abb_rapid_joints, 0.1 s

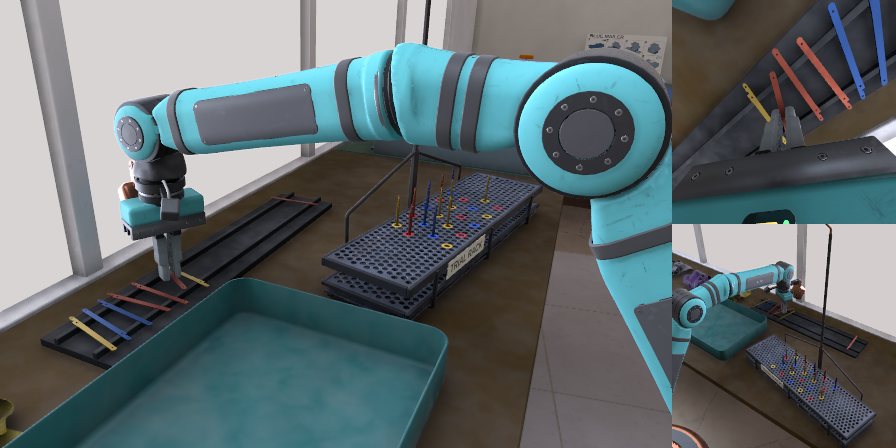R joints -18 28 75 0 77 24, 887 267 40, 0 0 -100, 11 99 0, 7. Base. Camera 189 600 438, 65 -65 -39, -70 -72 2
MoveAbsJ [-17.9,27.9,74.6,0.2,77.0,24.3], vmax, fine, tool0;
g_MoveTo 6.6;
Set_base [0.0,0.0,0.0];

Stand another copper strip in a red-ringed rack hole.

MoveAbsJ [-17.1,27.8,74.7,0.1,77.1,55.1], vmax, fine, tool0;
g_MoveTo 5.2;
Set_base [-0.1,0.0,0.0];
